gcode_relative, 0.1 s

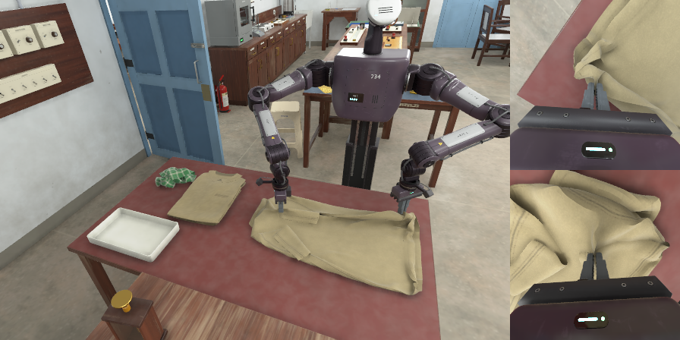R 497 -250 51, 0 0 -100, -93 -37 0, 4. L 365 226 78, 0 0 -100, 67 -74 0, 4. Base. Camera 1441 124 932, -74 -38 -55, -41 91 -7

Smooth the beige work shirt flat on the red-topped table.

T1 G91 G1 X-0.6 Y-0.4 Z-6.9 A0.0 B0.0 C0.0 S1.7
T2 G91 G1 X0.0 Y0.0 Z0.0 A0.0 B0.0 C0.0 S0.0
